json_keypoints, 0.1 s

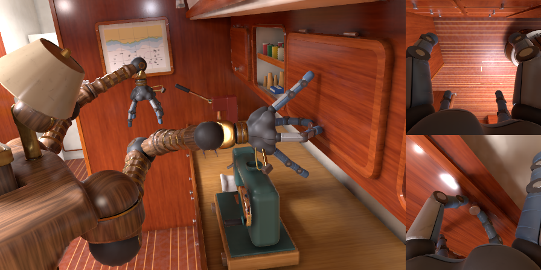R 558 -526 1321, 70 -72 -1, 72 70 0, 37, tips 0 -30 177, 143 0 160, 0 27 176, -140 0 163. L 779 468 1148, 0 0 -100, 0 -100 0, 195, tips 0 110 179, 110 0 179, 0 -110 179, -110 0 179. Camera -248 -854 1618, 70 63 -34, 65 -76 -8
{"right": {"points": [474.2, -440.0, 1322.2, 537.4, -545.9, 1321.3, 578.2, -506.2, 1321.6], "thumb": [0.0, -29.6, 177.0], "index": [142.7, 0.0, 160.3], "middle": [0.0, 26.9, 176.1], "ring": [-139.5, 0.0, 163.2]}, "left": {"points": [779.4, 468.5, 1267.9, 779.1, 360.5, 1148.1, 779.0, 575.9, 1147.6], "thumb": [0.0, 109.8, 178.8], "index": [109.8, 0.0, 178.8], "middle": [0.0, -109.7, 178.9], "ring": [-109.8, 0.0, 178.8]}}

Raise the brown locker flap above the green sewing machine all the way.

{"right": {"points": [476.1, -441.3, 1321.7, 543.8, -543.2, 1320.9, 577.9, -509.2, 1321.0], "thumb": [0.0, -25.4, 175.1], "index": [134.7, 0.0, 166.3], "middle": [0.0, 22.9, 175.1], "ring": [-132.5, 0.0, 168.2]}, "left": {"points": [779.9, 468.1, 1267.3, 779.8, 360.3, 1147.4, 779.6, 575.7, 1147.2]}}
